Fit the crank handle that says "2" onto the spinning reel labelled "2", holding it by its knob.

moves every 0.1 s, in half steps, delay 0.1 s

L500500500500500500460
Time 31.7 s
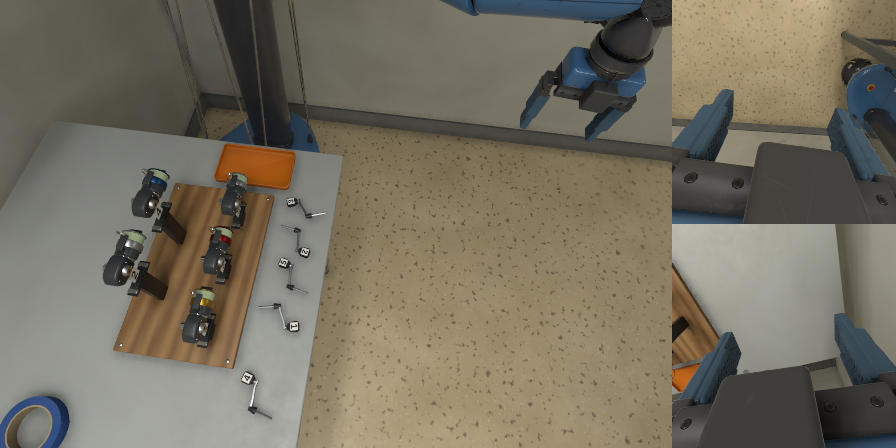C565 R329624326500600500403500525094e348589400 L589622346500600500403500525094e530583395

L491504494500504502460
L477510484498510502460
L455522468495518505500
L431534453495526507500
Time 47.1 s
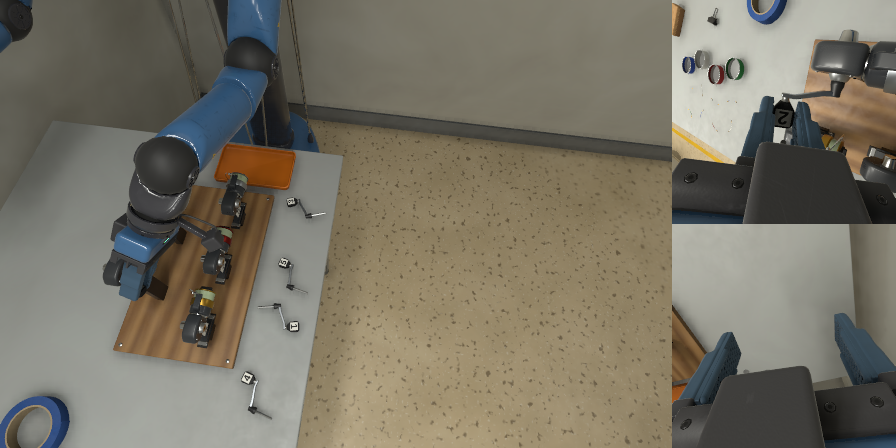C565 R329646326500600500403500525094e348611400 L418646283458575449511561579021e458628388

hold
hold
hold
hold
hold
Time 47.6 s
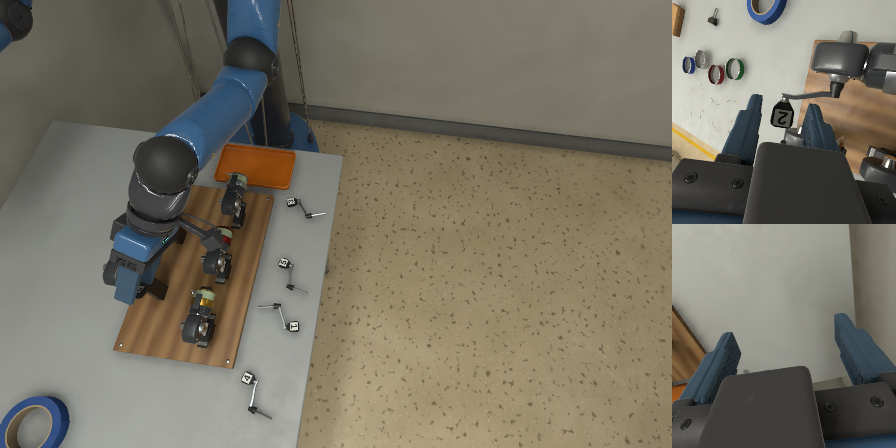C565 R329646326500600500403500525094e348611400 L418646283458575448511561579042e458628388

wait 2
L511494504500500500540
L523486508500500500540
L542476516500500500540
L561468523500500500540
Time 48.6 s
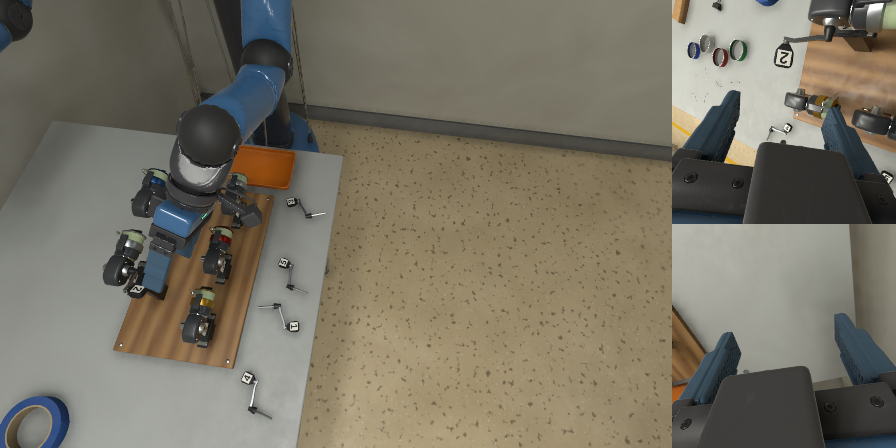C565 R329646326500600500403500525094e348611400 L436637290458574448511561579083e466631391

L549480521
L530488512
L515494505
L504498503
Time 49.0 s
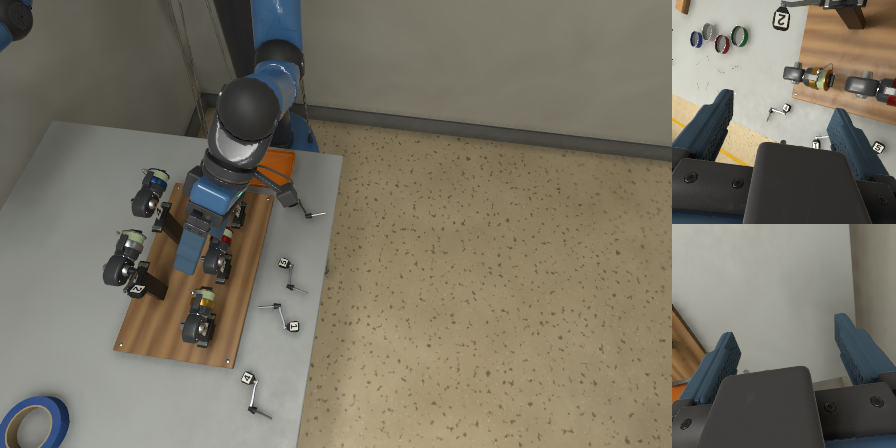C565 R329646326500600500403500525094e348611400 L447633295458574448511561579094e471633393

hold
hold
hold
hold
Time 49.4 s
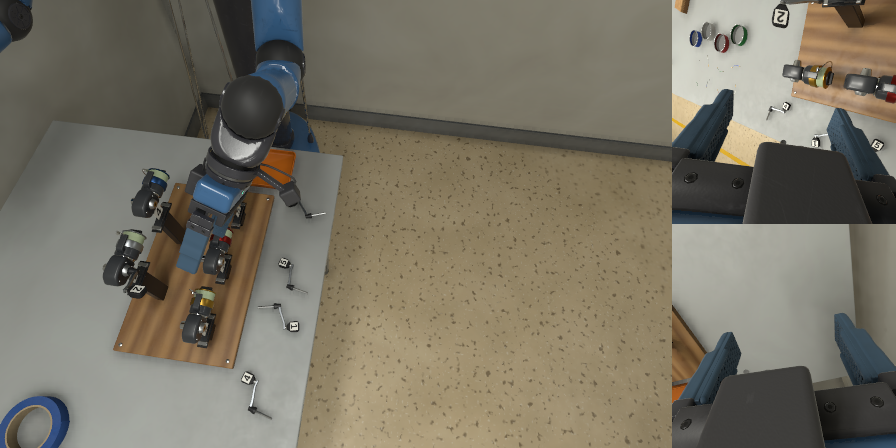C565 R329646326500600500403500525094e348611400 L448633295458575448511561579094e471633393

hold
hold
hold
hold
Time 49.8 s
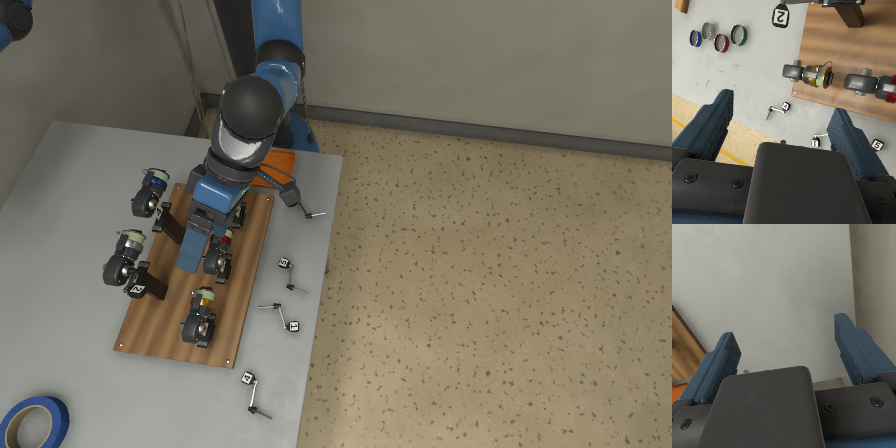C565 R329646326500600500403500525094e348611400 L448633295458575448511561579094e471633393

done
